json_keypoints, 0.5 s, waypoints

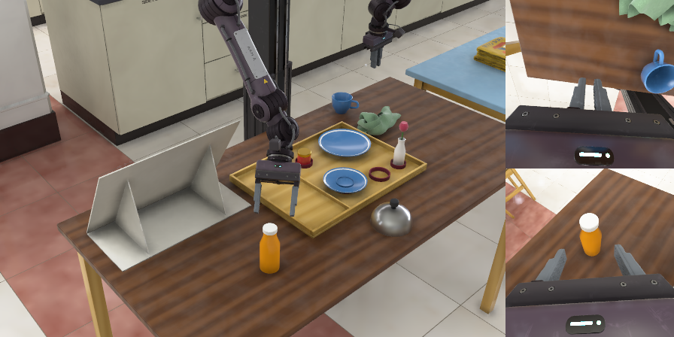R 374 -691 132, 33 -68 -66, -90 -44 0, 78. L 206 225 145, 0 8 -100, -23 -97 -8, 12. Base. Camera 1028 -1697 1062, -48 68 -56, 82 58 -1
{"right": {"points": [334.1, -610.3, 210.4, 418.2, -669.5, 131.5, 330.4, -713.2, 131.5]}, "left": {"points": [207.0, 215.8, 264.5, 202.7, 209.8, 143.7, 210.3, 241.2, 146.2]}, "base": [0.0, 0.0, 0.000]}

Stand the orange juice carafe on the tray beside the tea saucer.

{"right": {"points": [364.3, -675.6, 145.2, 447.8, -735.0, 65.8, 359.7, -778.1, 66.0]}, "left": {"points": [206.9, 216.5, 264.4, 202.6, 210.3, 143.5, 210.2, 241.8, 146.0]}}
